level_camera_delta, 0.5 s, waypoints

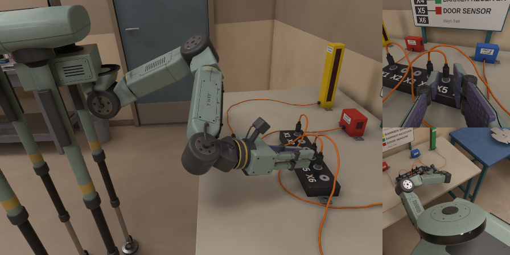R 224 351 468, 94 26 24, 25 0 -97, 23. Base. Camera 437, -4 48 88, 100 9 0

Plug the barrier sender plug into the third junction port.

R479474516487490510503
